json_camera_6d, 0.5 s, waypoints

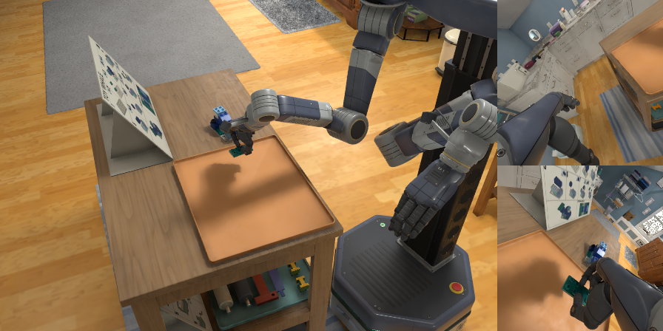R -20 -46 1354, 5 76 65, -52 -54 67, 8, tips 18 30 107, 18 61 109, 6 45 62, -10 43 56, -22 42 51. L 352 107 983, 4 75 66, 85 -38 38, 96, tips 15 12 123, 21 -106 124, 4 -106 125, -13 -107 122, -28 -104 102. Camera 920, -5 -75 -65
{"right": {"position": [-0.020, -0.046, 1.354], "rotation": [-0.855, 0.369, -0.365, -0.516, -0.536, 0.668], "gripper": 0.008, "thumb": [0.018, 0.030, 0.107], "index": [0.018, 0.061, 0.109], "middle": [0.006, 0.045, 0.062], "ring": [-0.010, 0.043, 0.056], "little": [-0.022, 0.042, 0.051]}, "left": {"position": [0.352, 0.107, 0.983], "rotation": [-0.532, -0.539, 0.653, 0.845, -0.379, 0.377], "gripper": 0.096, "thumb": [0.015, 0.012, 0.123], "index": [0.021, -0.106, 0.124], "middle": [0.004, -0.106, 0.125], "ring": [-0.013, -0.107, 0.122], "little": [-0.028, -0.104, 0.102]}}

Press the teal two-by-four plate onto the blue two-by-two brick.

{"right": {"position": [-0.039, -0.122, 1.442], "rotation": [-0.821, 0.399, -0.409, -0.569, -0.516, 0.640], "gripper": 0.000, "thumb": [0.019, 0.038, 0.104], "index": [0.019, 0.054, 0.105], "middle": [0.006, 0.045, 0.062], "ring": [-0.010, 0.042, 0.056], "little": [-0.021, 0.041, 0.052]}, "left": {"position": [0.351, 0.106, 0.983], "rotation": [-0.533, -0.538, 0.653, 0.845, -0.379, 0.377], "gripper": 0.096, "thumb": [0.015, 0.012, 0.123], "index": [0.021, -0.106, 0.124], "middle": [0.004, -0.106, 0.125], "ring": [-0.013, -0.107, 0.122], "little": [-0.028, -0.104, 0.102]}}
